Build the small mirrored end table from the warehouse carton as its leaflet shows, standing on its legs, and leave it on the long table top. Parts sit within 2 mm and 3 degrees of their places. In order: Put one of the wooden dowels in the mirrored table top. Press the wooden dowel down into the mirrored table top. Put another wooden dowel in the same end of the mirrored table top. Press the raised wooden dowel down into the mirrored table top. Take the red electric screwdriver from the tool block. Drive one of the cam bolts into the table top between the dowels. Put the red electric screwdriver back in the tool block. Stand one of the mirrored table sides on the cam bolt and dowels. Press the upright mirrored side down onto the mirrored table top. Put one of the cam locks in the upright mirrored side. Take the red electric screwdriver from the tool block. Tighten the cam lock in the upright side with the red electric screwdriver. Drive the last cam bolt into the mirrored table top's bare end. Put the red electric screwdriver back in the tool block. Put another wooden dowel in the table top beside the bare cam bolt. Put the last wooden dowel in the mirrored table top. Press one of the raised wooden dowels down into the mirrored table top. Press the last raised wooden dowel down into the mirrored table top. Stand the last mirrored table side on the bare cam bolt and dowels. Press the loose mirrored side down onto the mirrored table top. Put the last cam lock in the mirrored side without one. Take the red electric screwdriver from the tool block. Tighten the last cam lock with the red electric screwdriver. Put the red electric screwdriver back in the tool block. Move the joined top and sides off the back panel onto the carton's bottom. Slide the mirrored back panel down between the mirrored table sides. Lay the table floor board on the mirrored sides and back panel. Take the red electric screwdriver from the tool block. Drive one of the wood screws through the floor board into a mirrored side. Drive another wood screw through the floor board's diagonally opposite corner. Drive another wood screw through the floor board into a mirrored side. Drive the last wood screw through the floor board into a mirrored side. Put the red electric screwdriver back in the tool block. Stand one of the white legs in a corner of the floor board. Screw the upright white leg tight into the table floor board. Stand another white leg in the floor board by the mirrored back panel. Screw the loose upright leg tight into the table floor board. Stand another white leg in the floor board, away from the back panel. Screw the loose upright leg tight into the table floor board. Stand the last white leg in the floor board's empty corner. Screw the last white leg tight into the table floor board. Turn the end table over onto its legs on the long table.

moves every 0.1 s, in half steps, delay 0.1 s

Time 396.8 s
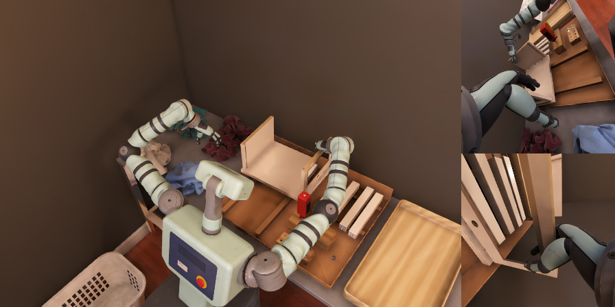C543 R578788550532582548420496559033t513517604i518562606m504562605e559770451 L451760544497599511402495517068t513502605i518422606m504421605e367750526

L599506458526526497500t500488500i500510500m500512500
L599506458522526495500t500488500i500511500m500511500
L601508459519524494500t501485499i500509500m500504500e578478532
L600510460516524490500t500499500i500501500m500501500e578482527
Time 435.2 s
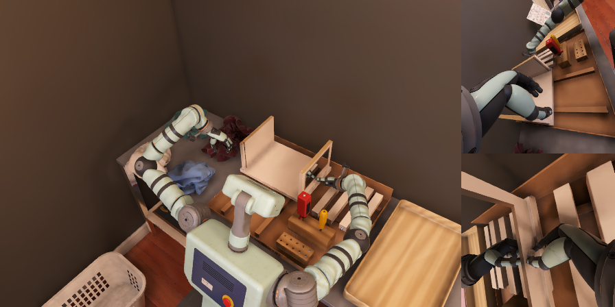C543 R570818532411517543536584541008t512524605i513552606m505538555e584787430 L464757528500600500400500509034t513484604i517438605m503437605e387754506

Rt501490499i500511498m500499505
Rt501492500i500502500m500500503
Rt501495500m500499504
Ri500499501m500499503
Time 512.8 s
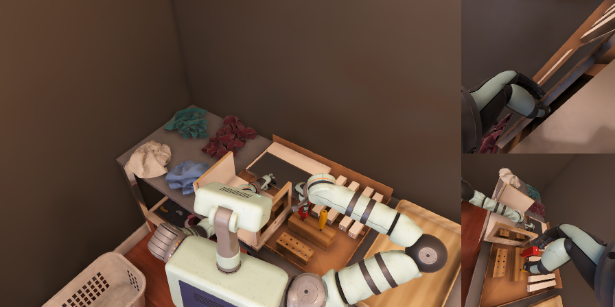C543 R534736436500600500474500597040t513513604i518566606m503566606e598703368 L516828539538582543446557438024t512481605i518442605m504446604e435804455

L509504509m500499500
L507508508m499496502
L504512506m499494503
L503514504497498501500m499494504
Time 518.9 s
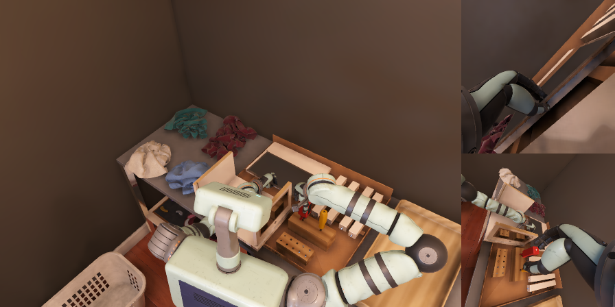C543 R534736436500600500474500597040t513513604i518566606m503566606e598703368 L518827541537582543446557438016t512477605i518449606m504447606e437803456

Lt501490497i500504498m500500499
Lm500501499
Lt501490497i499507498m500502499
hold
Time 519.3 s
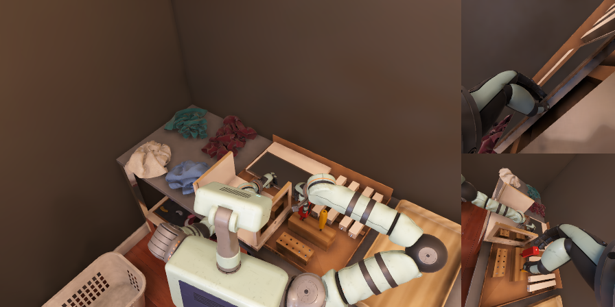C543 R534736436500600500474500597040t513513604i518566606m503566606e598703368 L518828541537582543446557438015t513474604i518448605m503446604e437803456

Lt501489497i499508497
Lm500502500
L498496499500500500500
hold
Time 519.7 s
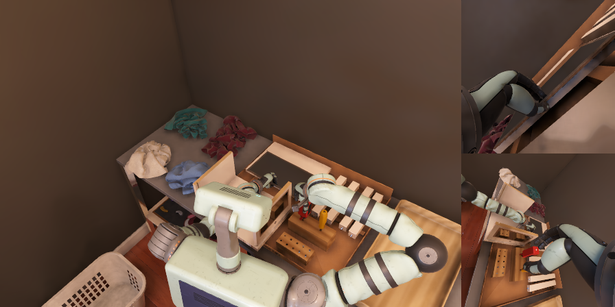C543 R534736436500600500474500597040t513513604i518566606m503566606e598703368 L518828541538582543446557438013t513474604i517449605m504447604e437803456

L498494499
L497494496
L495494493
L491494491
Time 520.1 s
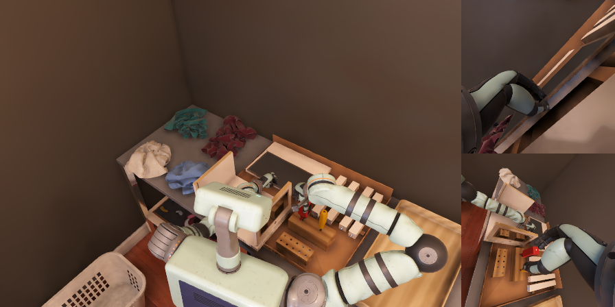C543 R534736436500600500474500597040t513513604i518566606m503566606e598703368 L518827541538582543446558438013t513474604i517449605m503447605e437803456

L489496490
L490496488
L490496488
L491498491
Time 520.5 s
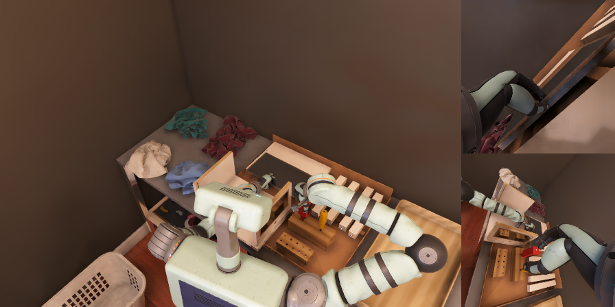C543 R534736436500600500474500597040t513513604i518566606m503566606e598703368 L516827539538582543446557438013t513473604i517449605m503447605e435804454

L493498492
L495498493
L496496496
Lt500490497i500506499m500503499
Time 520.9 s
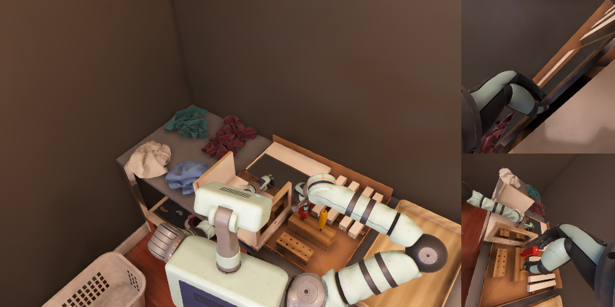C543 R534736436500600500474500597040t513513604i518566606m503566606e598703368 L515827537538582543446558438013t513473604i517449605m503447605e434806452

hold
hold
hold
hold
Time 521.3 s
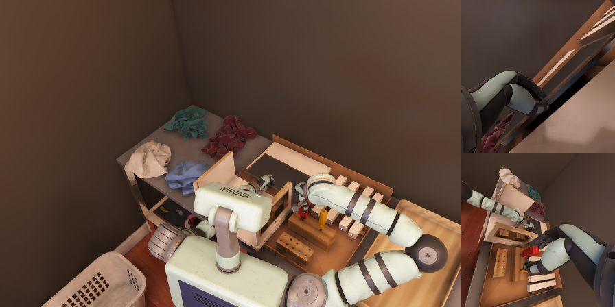C543 R534736436500600500474500597040t513513604i518566606m503566606e598703368 L515827537538582543446558438012t513474604i517450605m503448604e433806452

L499500497t500491497i500505498m500501499
L499502497t500496499i500502499
L498502499t500501500i500499500m500499500
L498500499t500501500i500499500m500498501
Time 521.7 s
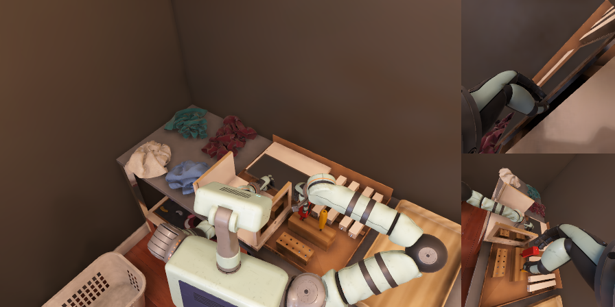C543 R534736436500600500474500597040t513513604i518566606m503566606e598703368 L515828537538582543446558438013t513474604i517449605m503448604e433806452

Lt500502500i500498500m500497501
Lt500502500i500497500m500497500
L500498500t500504500i500495500m500495500
Lt500506500i500491500m500494500
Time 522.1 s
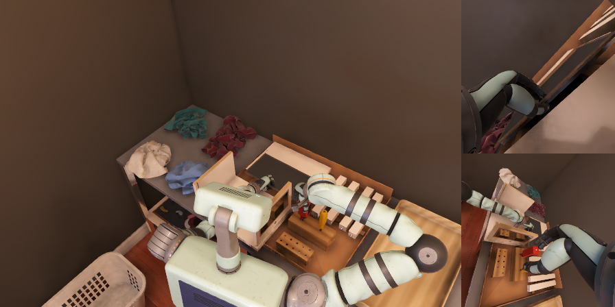C543 R534736436500600500474500597040t513513604i518566606m503566606e598703368 L515828537537582543446557438018t512476604i517447605m503445604e433806452

Lm500495501
Li500496500
hold
hold
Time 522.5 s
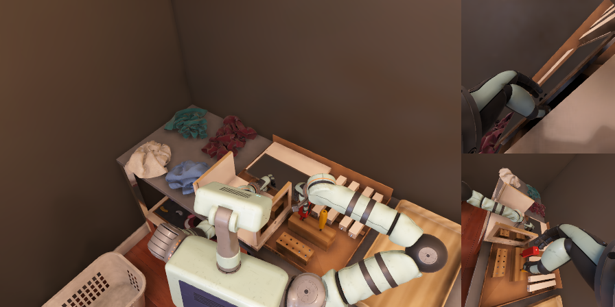C543 R534736436500600500474500597040t513513604i518566606m503566606e598703368 L515828537537582543446557438029t512481604i517439605m503440605e434806452

hold
L501498503
L504496506
L505496507
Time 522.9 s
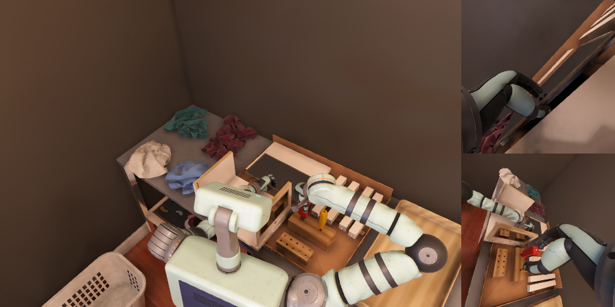C543 R534736436500600500474500597040t513513604i518566606m503566606e598703368 L515828538537582543446557438030t512482604i517439605m503440605e434805453

L505496507
L505496507
L504496506
L503496504
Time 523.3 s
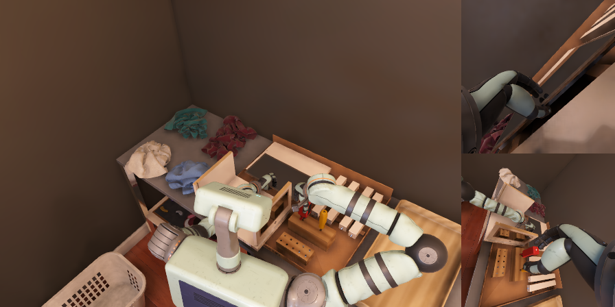C543 R534736436500600500474500597040t513513604i518566606m503566606e598703368 L517828540538582543446557438030t512482604i517439605m503440605e436804455

hold
hold
hold
Lt501500500
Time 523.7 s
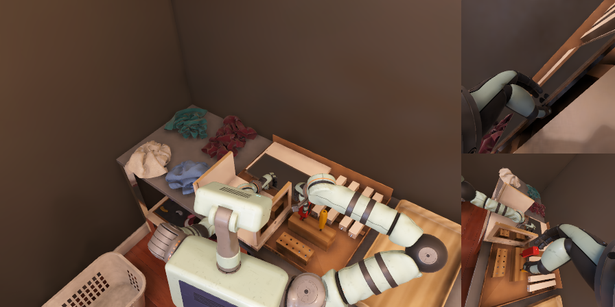C543 R534736436500600500474500597040t513513604i518566606m503566606e598703368 L517828540537582543446557438030t512482604i517439605m503440605e436803455

hold
hold
Lt500499500i500504500m500505500
hold
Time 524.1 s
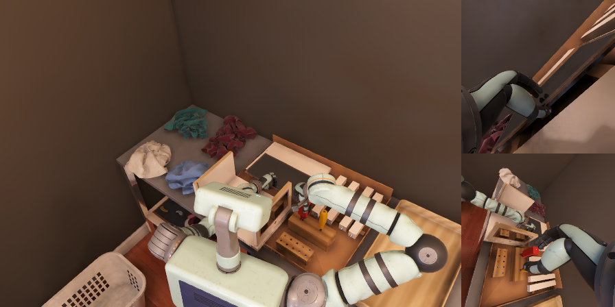C543 R534736436500600500474500597040t513513604i518566606m503566606e598703368 L517828540537582543446557438030t513482604i517439605m503440605e436803455

Li500504500m500505500
Li500504500m500505500
Li500504500m500501500
L498498499500502500500i500504500
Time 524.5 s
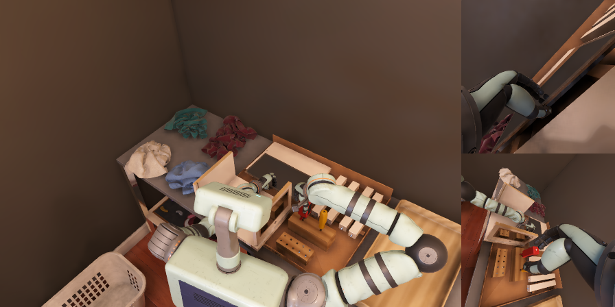C543 R534736436500600500474500597040t513513604i518566606m503566606e598703368 L517828540538582543446557438025t513482605i517445605m503445606e436803455

Li500504500
Li500504500
Lt500497500i500501500
L499498497t500493499i500503499m500502499
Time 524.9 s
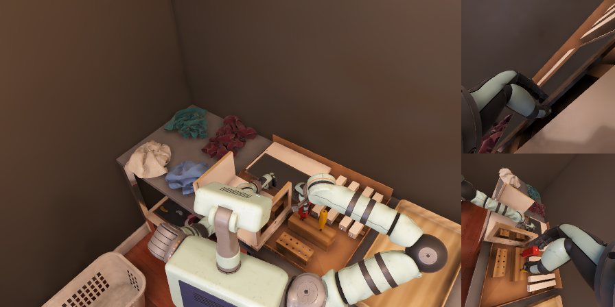C543 R534736436500600500474500597040t513513604i518566606m503566606e598703368 L517828540538582543446557439024t513482605i517447606m503445605e436803456

Lt500492498i500504498m500503499
Lt500492498i500506498m500504499
hold
L498498499500500500500t500492499m500505499
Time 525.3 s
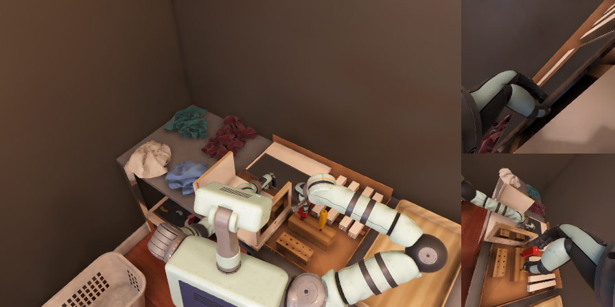C543 R534736436500600500474500597040t513513604i518566606m503566606e598703368 L517828540538582543446558439021t513480604i517448605m503445605e436803455

Lt500491498i500507498
Lt501489498m500505498
hold
L498494499
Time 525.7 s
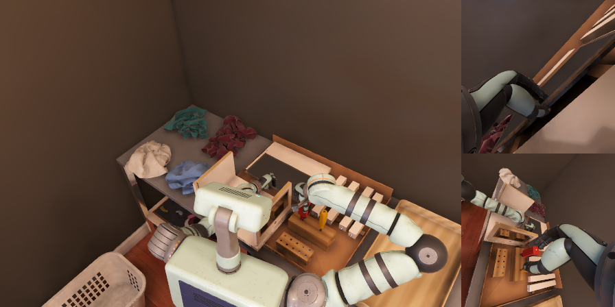C543 R534736436500600500474500597040t513513604i518566606m503566606e598703368 L517828540538581543446558439020t513480604i518448605m503446605e436803455

L500490500
L500484500
L501476498
L500472500
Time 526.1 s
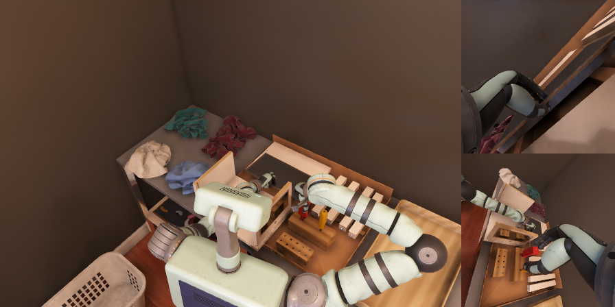C543 R534736436500600500474500597040t513513604i518566606m503566606e598703368 L517825540538582543446558439016t513477604i518449605m503448604e435803456

L502468501t500492498i500507498m500503499
L504464502
L503460504m500502500
L504458506t500494499
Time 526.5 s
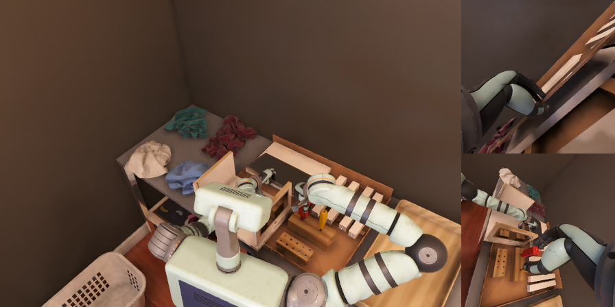C543 R534736436500600500474500597040t513513604i518566606m503566606e598703368 L518818541538582543446557439009t513473603i518453604m503451603e436802457

L507454508m500501500
L509454509t500495499i499504499m500501500
L510456512m500502500
L510454512t500496499i500504499
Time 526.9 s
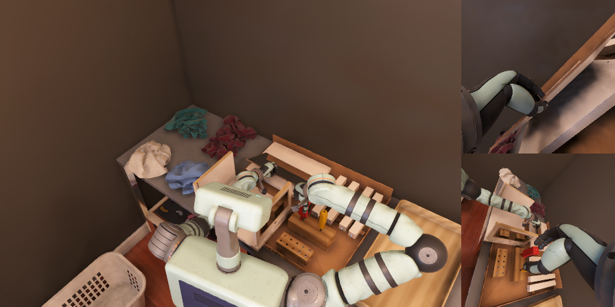C543 R534736436500600500474500597040t513513604i518566606m503566606e598703368 L520810543538582543446557439005t513471603i517455603m503452604e437799460

L508454511t500495499m500502500
L505454507
L502456501499500502500t500495499
L499460497496500504500i499504499m500501500
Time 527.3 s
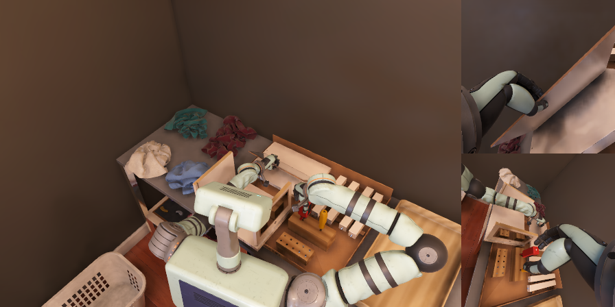C543 R534736436500600500474500597040t513513604i518566606m503566606e598703368 L522801546538582543446557438002t513470603i518456603m503454604e440795464

L499466497489500508500t500495499m500501500
L500474500484500514500m500502500
L502476501483500516500i500505499
L500478500484500514500t501494498
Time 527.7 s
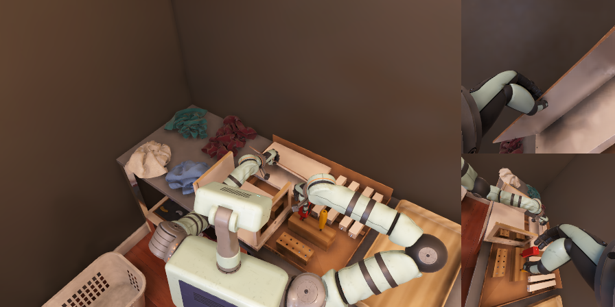C543 R534736436500600500474500597040t513513604i518566606m503566606e598703368 L522795546531588535441547434001t513469603i517456604m503455604e442791467

L498482499488500512500t501493498m500502500
L498488499492500507500i500505498
Lm500503499
Lt501492498i499506498
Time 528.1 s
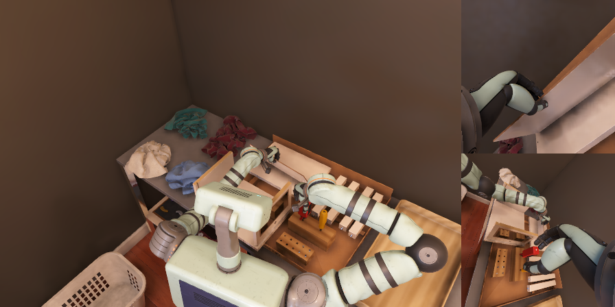C543 R534736436500600500474500597040t513513604i518566606m503566606e598703368 L522793546524593528438537430001t513470604i518457604m503455604e445785470

hold
hold
hold
L502494501499500502500
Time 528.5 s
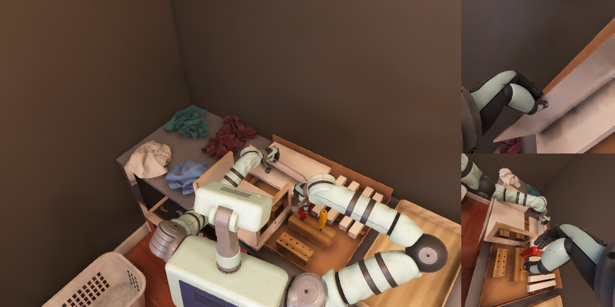C543 R534736436500600500474500597040t513513604i518566606m503566606e598703368 L522793546524593528438537430000t513470604i517457605m503456604e445785470

L507490508496500504500t501491497m501503499
L513488513493500505500
L518488518492502507500
L520490519491502509500
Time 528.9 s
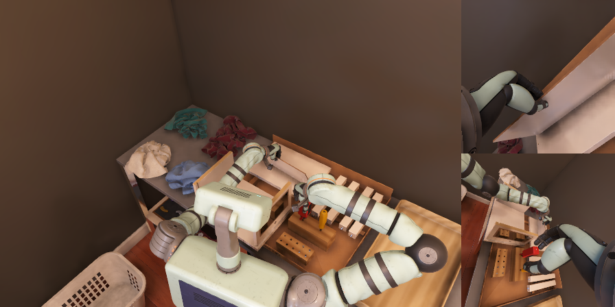C543 R534736436500600500474500597040t513513604i518566606m503566606e598703368 L525791549521595523436531429000t513470604i517457605m504456604e450778473

L518492518491500509500
L516494517492500507500
L514496516492500507500
L512502512495500506500
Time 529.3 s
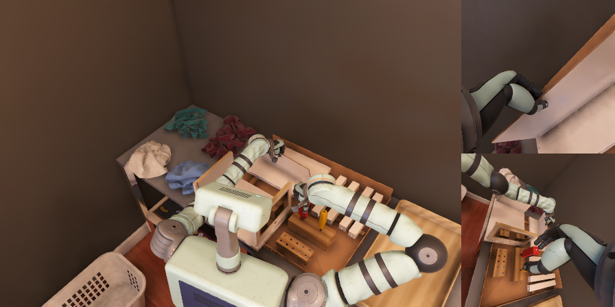C543 R534736436500600500474500597040t513513604i518566606m503566606e598703368 L528790552516597517435523428000t513469604i517457605m504456604e456769475

L507508508496500504500
L503508504496500504500m500504498
L500504500
L498502499
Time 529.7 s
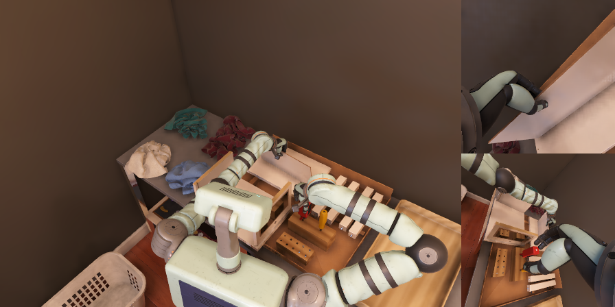C543 R534736436500600500474500597040t513513604i518566606m503566606e598703368 L530792554512598513434517427000t513469604i517457605m504457604e462760476

hold
hold
hold
hold
